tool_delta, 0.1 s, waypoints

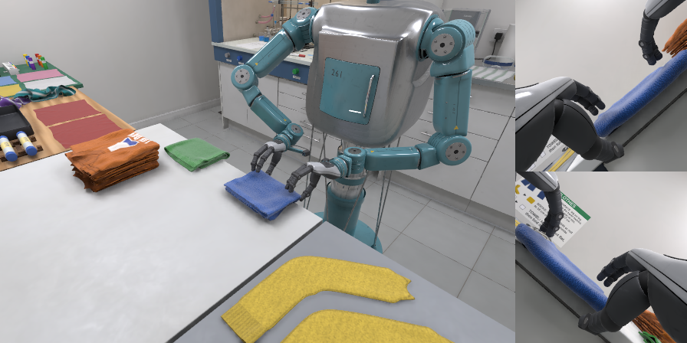R 12 524 812, -44 65 -62, -38 -76 -53, 63, tips 15 8 124, 21 85 125, 4 86 125. L 113 523 705, -64 65 -41, 55 76 35, 62, tips 15 -8 124, 21 -85 125, 4 -85 125. Base. Camera 1364, 0 54 84, 100 0 0

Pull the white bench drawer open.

R500499497501500500499t500500500i500500500m500500500 L502500497500500500499t500501500i500500500m500500501 B485494500
